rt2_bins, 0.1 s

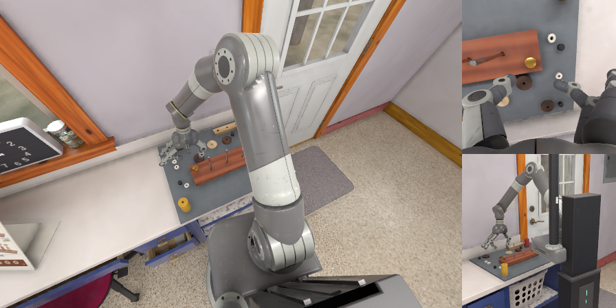R 539 212 921, -8 8 -99, 1 100 8, 73, tips 0 -58 176, 30 124 157, 0 39 168, -30 124 157. Base. Head -15 56. Camera 9 139 1662, 55 -14 -82, -25 -97 0

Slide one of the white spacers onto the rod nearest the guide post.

0 130 133 122 128 129 128 162 128 130 127 128 128 128 128 125 128 128 128 128 128 128 128 128 128
